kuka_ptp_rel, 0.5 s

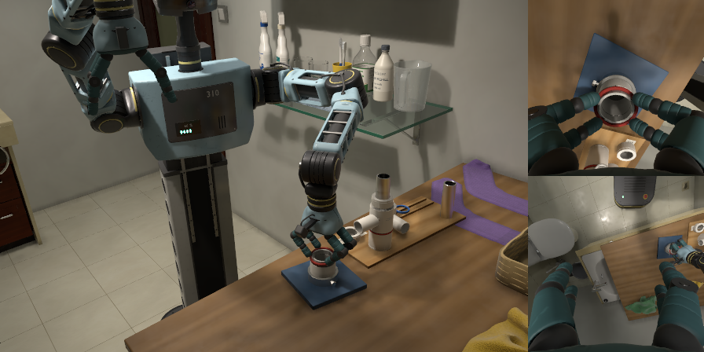R joints 143 14 -128 41 -41 116 111, 503 -200 468, 0 0 -100, 0 100 0, 112, tips 19 -66 131, 19 66 131, -19 66 131, -19 -66 131. L joints 98 24 -111 72 -78 76 -104, 560 137 67, 0 2 -100, -86 -51 -1, 36, tips 19 26 112, 19 -26 113, -19 -25 112, -19 25 112. Torso joints 683. Base. Camera 1313 -256 680, -85 30 -43, 36 93 -6

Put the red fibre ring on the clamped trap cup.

R: PTP_REL {A1 0.22, A2 0.17, A3 0.03, A4 0.40, A5 0.04, A6 -0.08, A7 0.17}
L: PTP_REL {A1 0.82, A2 0.51, A3 0.36, A4 0.68, A5 0.22, A6 0.78, A7 0.12}
L: GRIP(20.3)
L: SET_thumb({thumb_x 0.0, thumb_y -1.4, thumb_z -1.6})
L: SET_index({index_x 0.0, index_y 1.0, index_z -1.2})
L: SET_middle({middle_x 0.0, middle_y 0.7, middle_z -1.0})
L: SET_ring({ring_x 0.0, ring_y -0.1, ring_z -1.2})
